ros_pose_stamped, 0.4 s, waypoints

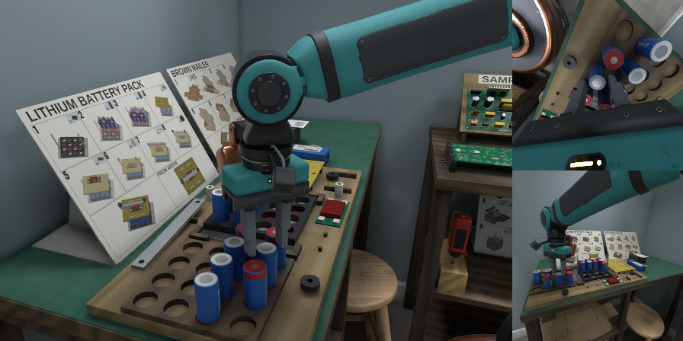R 501 260 901, 0 0 -100, 61 79 0, 40. Camera 289 711 1217, 42 -83 -38, -90 -45 -1
pose: {position: {x: 0.5013, y: 0.2604, z: 0.9009}, orientation: {x: -0.322, y: -0.947, z: 0.000, w: 0.000}}
gripper: {position: 0.0401}

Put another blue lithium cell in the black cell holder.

pose: {position: {x: 0.5009, y: 0.2603, z: 0.8904}, orientation: {x: -0.322, y: -0.947, z: 0.001, w: 0.000}}
